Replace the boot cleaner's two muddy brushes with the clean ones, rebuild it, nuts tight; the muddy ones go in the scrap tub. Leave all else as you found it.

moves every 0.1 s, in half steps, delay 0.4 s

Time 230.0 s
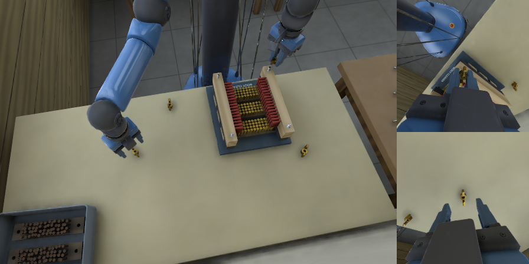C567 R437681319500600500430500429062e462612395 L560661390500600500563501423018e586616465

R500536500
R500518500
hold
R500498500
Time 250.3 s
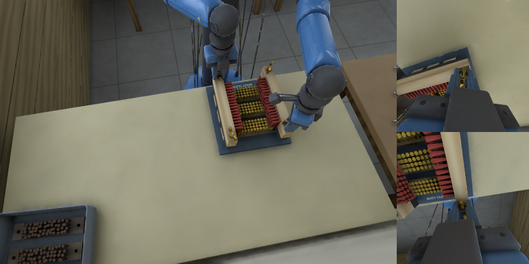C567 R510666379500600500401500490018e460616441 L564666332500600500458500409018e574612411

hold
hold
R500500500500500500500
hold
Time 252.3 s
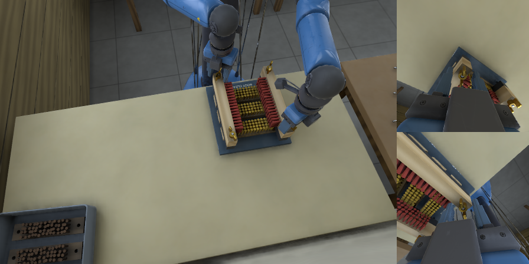C567 R510666379500600500409500542046e460616441 L564667332500600500418500443046e574612411

R535496520500488500500 L498494460500490500500
R535496507500488500500 L486496466500488500500
R533498493501490498500 L476500476500488500500
R527500478501490498500 L467500487500490500500
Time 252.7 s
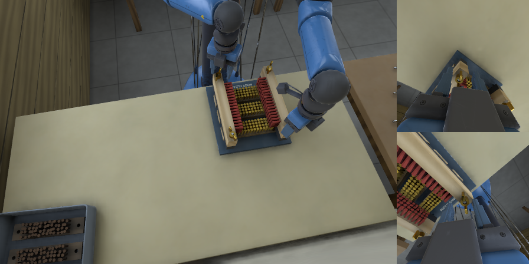C567 R514666383500600500407500537046e459616440 L565666327500600500420500439046e574611407

R517500465500490500500 L463498502499490502500
R503500451500490500500 L459500523499490502500
R488498445498488499500 L459502539500490500500
R476498456498488499500 L472500542500488500500
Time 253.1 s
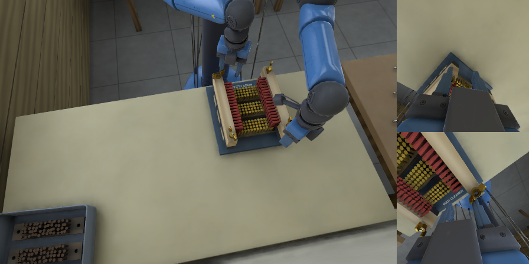C567 R521666383500600500404500529046e461617436 L562665320500600500426500433046e573607400

R469500475500490500500 L492500539500488500500
R467500494500490500500 L508500535500488500500
R467500507500488500500 L522500527500488500500
R470500522499488502500 L535500517502490501500
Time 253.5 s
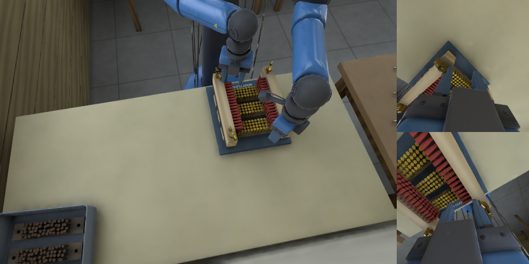C567 R521665373500600500402500521046e467618432 L554665326500600500431500427046e570608403

R479500537499490502500 L543500503503490500500
R489500553500490500500 L549500483501488498500
R502500562500490500500 L552498467498488499500
R515500555502490501500 L539498460498490499500
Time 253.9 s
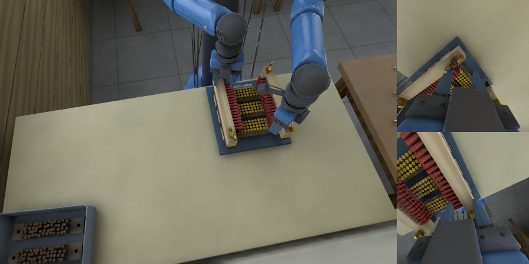C567 R514666372500600500401500513046e466618434 L556665332500600499438499422046e572612410

R526500538502490501500 L521500460500490500500
R534500519500490500500 L502500461500490500500
R536500503501490498500 L486500466500490500500
R533500488501488498500 L471498475500488500500
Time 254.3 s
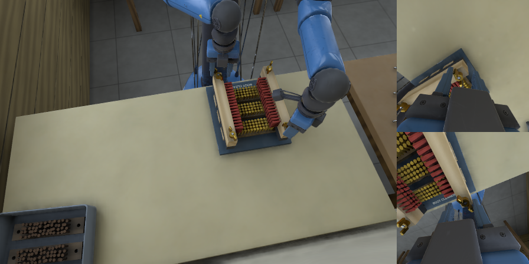C567 R512666383500600500400500505046e459616441 L566665328500600500445500416046e574611408

R527500473500488500500 L463498489498488499500
R517498455500490500500 L454500507498490499500
R506498444500490500500 L449500523499490502500
R494498449498488499500 L460500532500490503500
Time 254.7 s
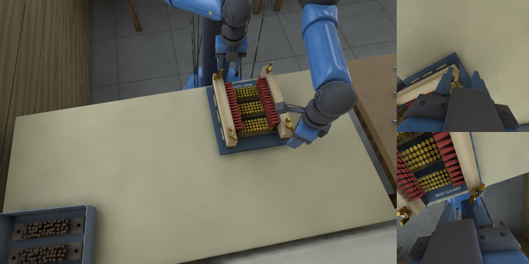C567 R519666387500600500400500497046e458616438 L566666320500600501452501412046e574607400

R480500467500488500500 L480500535500488500500
R470500484500490500500 L497500536500488500500
R465500496498490499500 L511500534500490500500
R466500511497490500500 L526500528502490501500
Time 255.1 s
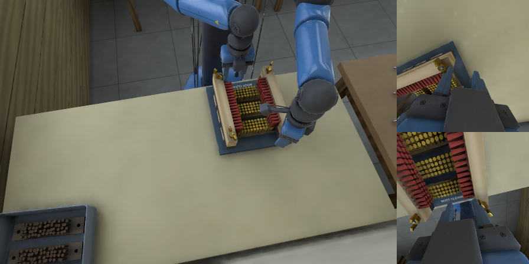C567 R522666378500600500401500490046e465618433 L557665322500600500458500409046e571607401

R468500528499490502500 L540500517502488501500
R473500547502488501500 L554500499501488498500
R481500559502488501500 L560500486501490498500
R497500556500490500500 L550500476500490500500
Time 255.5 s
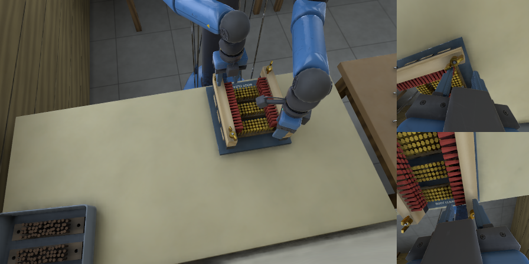C567 R516666373501600500402501481046e466618434 L556665329500600499467499406046e571610408

R512500543500490500500 L532500469500490500500
R525500530500490500500 L513498464498488499500
R532500515500490500500 L498498463498488499500
R534500499501490498500 L482500468500490500500
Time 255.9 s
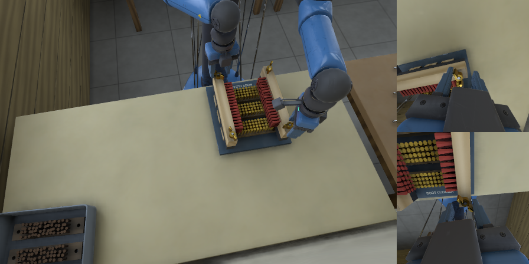C567 R511666382500600500404500473046e459616442 L566666329500600500474500403046e575611409

R536500483501490498500 L467500477500490500500
R532500462500488500500 L453500491500490500500
R524498450500488500500 L445500505500490500500
R510498452500490500500 L452500516499488502500
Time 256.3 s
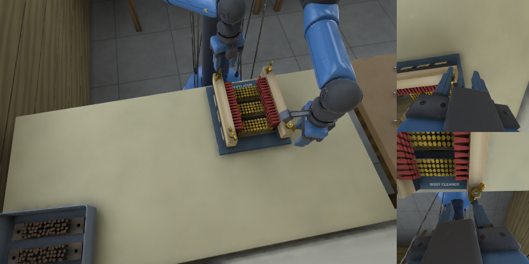C567 R516666389500600499406499465046e455615441 L570666321500600500484500401046e576608402

R492500461500490500500 L469500526500488500500
R478500473500490500500 L486500534500490500500
R468500485500490500500 L500500536500490500500
R462500500498488499500 L517502534500488500500
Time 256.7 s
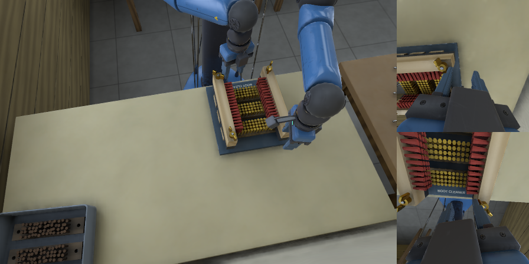C567 R522666381500600500410500457046e463617435 L560666320500600500492500400046e572606399

R460502515498488499500 L533502529500488500500
R462504536499490502500 L549504518500490500500
R465506544500480503500 L554504509500480500500
R482506516502444501500 L524504509500442500500
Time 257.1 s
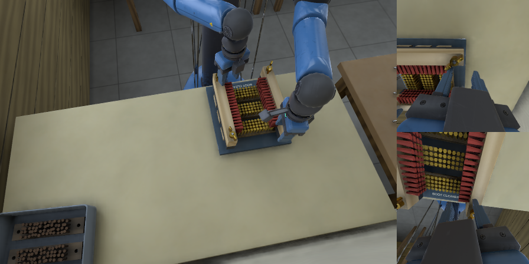C567 R517666376500600500413500450046e465618434 L558666327500600500500500400046e571609405

R500502484500420500500 L487504510500418500500
R502500481500444500500 L483502505500446500500
R502500491 L493500499
R501500498500498500500 L498500499501498498500
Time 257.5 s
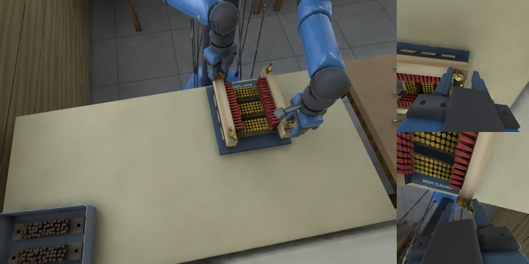C567 R510667382500600500423500436046e458616442 L567667331500600500517500401046e575612410

R499500502
L500498500500500500500
hold
R500500500500500500460 L500500500500500500460
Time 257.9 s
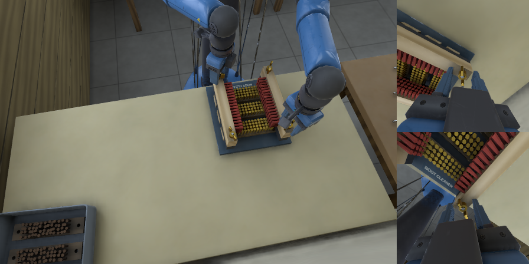C567 R510667379500600500448500415046e460616441 L564667332500600500548500412046e574612411

R500500500500500500460 L500500500500500500460
R500500500500500500460 L500500500500500500460
hold
L502500501500500500462
R502498501500500500465
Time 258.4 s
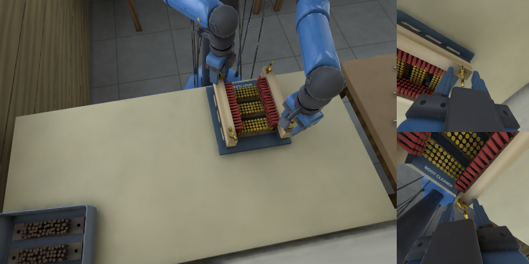C567 R510667379500600500448500415046e460616441 L564667332500600500548500412046e574612411

L500498500
hold
hold
R500500500500526500500 L500498500500528500500
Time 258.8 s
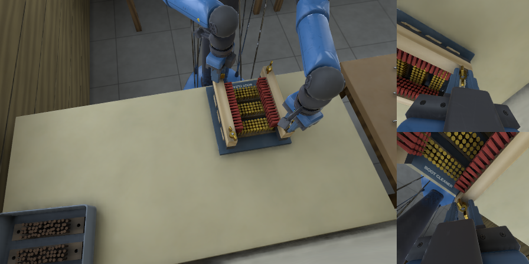C567 R510667379500600500448500415020e460616441 L564667332500600500548500412018e574612411

R500500500500568500500 L500498500500570500500
R500500500500592500500 L500498500500594500500
R500500500500600500500 L500498500500600500500
R500500500500600500500 L500498500500600500500
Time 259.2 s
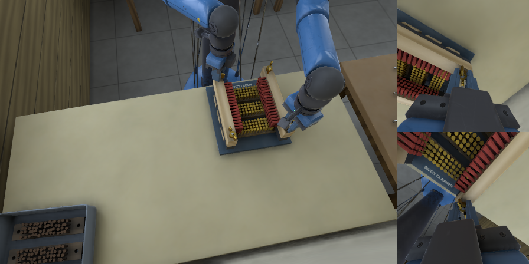C567 R510667379500600500448500415017e460616441 L564667332500600500548500412018e574612411

R500500500500600500500 L500498500500602500500
R500500500500600500500 L500498500500602500500
R500498500500602500500 L500498500500602500500
R500498500500598500500 L500498500500596500500
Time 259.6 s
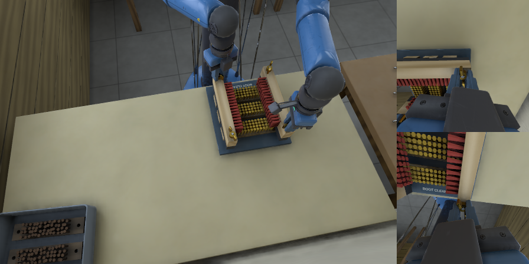C567 R510667379500600500408500461017e460616441 L564667332500600500486500401017e574612411

R500498500500590500500 L500498500500588500500
R500498500500582500500 L500498500500578500500
R500500500500572500500 L500498500500566500500
R500500500500552500500 L500498500500544500500
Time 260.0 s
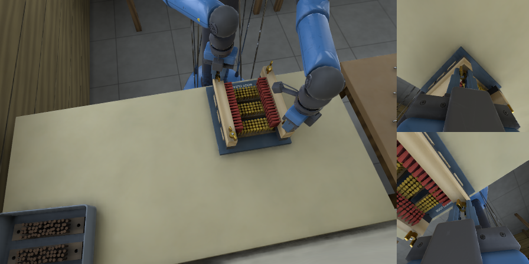C567 R510667379500600500406500535017e460616441 L564667332500600500421500439017e574612411

R500500500500530500500 L500498500500520500500
hold
hold
R500500500500512500527 L500498500500502500529
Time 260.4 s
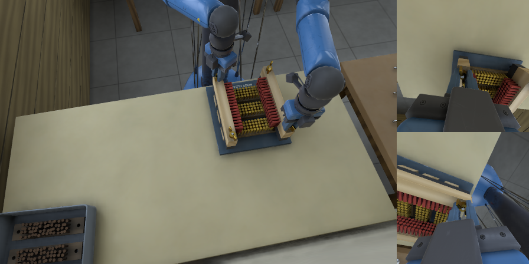C567 R510667379500600500438500579017e460616441 L564667332500600500400500492017e574612411

hold
hold
hold
hold
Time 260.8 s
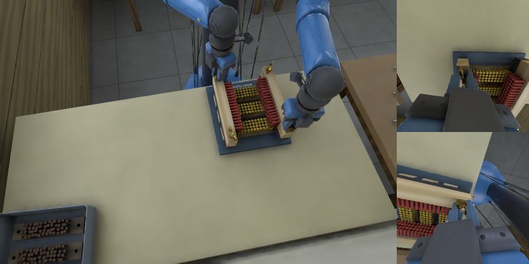C567 R510667379500600500445500583019e460616441 L564667332500600500400500500017e574612411

hold
R500496500 L500498500
R500482500 L500484500
R500466497500500500500 L500466503
